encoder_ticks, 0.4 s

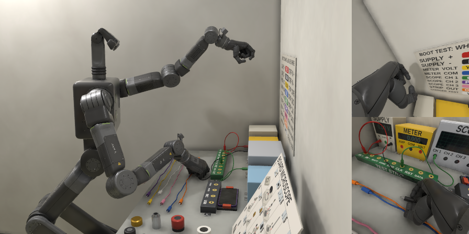R joints 18 26 -39 113 14 -65 69, 444 -62 747, 4 49 -87, 98 -20 -6, 7, tips 18 31 106, 18 62 107, 6 43 74, -10 40 66, -21 39 60. L joints 102 -2 -34 45 20 -80 44, 724 54 1258, 38 -20 -90, -91 -26 -33, 8, tips 18 -30 106, 18 -64 108, 6 -43 74, -10 -40 66, -22 -39 59. Torso joints 264. Base. Camera 267 -1493 1339, 6 98 -21, 100 -7 -5
2250,2343,1601,3329,2202,1303,2838,7,18,31,106,18,62,107,6,43,74,-10,40,66,-21,39,60,3204,2025,1663,2556,2278,1136,2549,8,18,-30,106,18,-64,108,6,-43,74,-10,-40,66,-22,-39,59,264,0,0,2048

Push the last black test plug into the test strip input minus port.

2247,2342,1600,3319,2201,1312,2837,8,18,33,106,18,64,109,6,43,73,-10,41,66,-21,39,60,3205,2024,1663,2552,2278,1139,2548,9,18,-30,106,18,-64,108,7,-43,75,-10,-41,65,-21,-39,59,264,0,0,2048
